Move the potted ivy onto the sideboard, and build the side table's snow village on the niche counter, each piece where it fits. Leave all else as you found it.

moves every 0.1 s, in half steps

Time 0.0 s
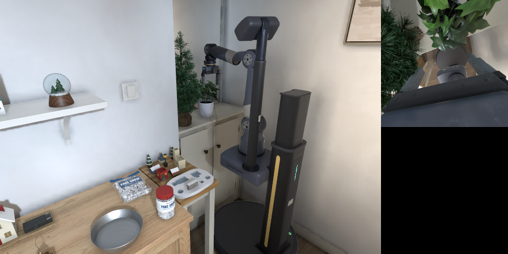C522 R528572624501600500580500560110e580523558

R502500499
B499499505
B495497518
B490494535
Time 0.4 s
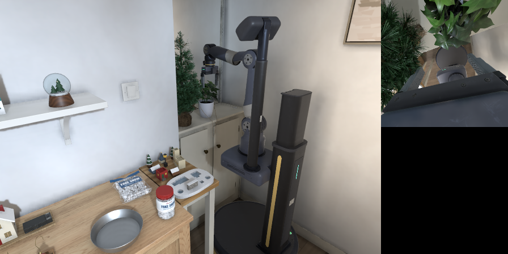C522 R527572621501600500577500563110e580523557

B485491550
B483489560
B482488566
B482488565
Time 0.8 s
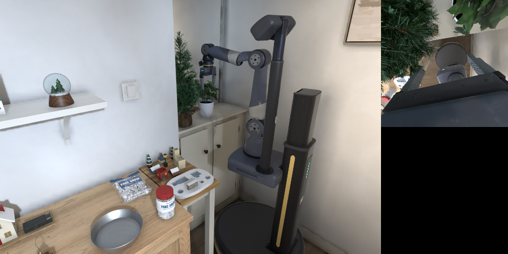C522 R522572605500600500564500577110e586523552

B483489558
R498500501 B487491547
B491494534
B495497516
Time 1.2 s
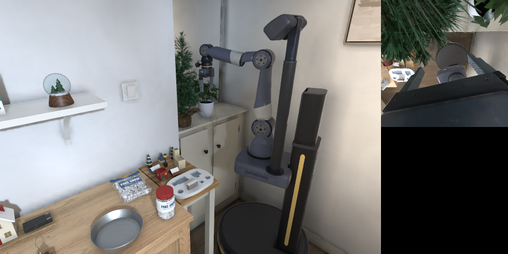C522 R519572593501600500554500584110e590523548

B496498513
B494496524
B491493539
B489491546
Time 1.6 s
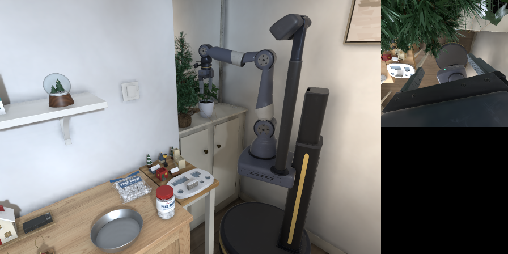C522 R518572585501600500547500588110e592523547

B489492543
B493495527
hold
hold
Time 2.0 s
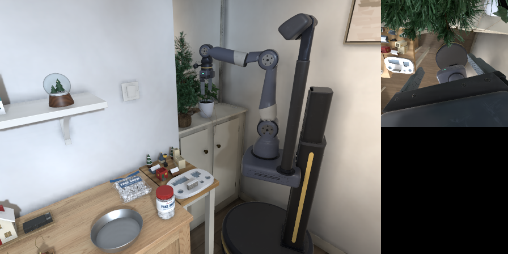C522 R518572579501600500541500591110e596523545

hold
hold
R504490475501494502500
R502480446501486504500
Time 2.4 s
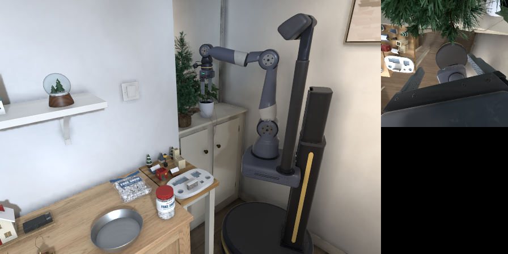C522 R518571575500600500538500592110e596523545

R499478424501476508500
R494480411501468510500
R493480403501464510500
R493480401500462511500
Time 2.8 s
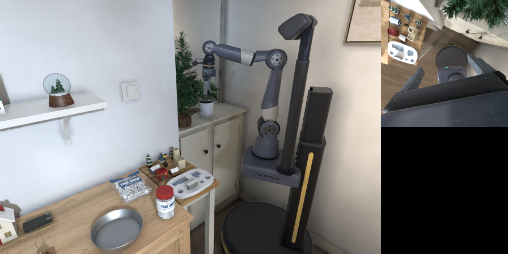C522 R517566556493600501515500599110e603522542

R494478398498462513500
R494476394498464513500
R499476394498464511500
R503474393496464512500
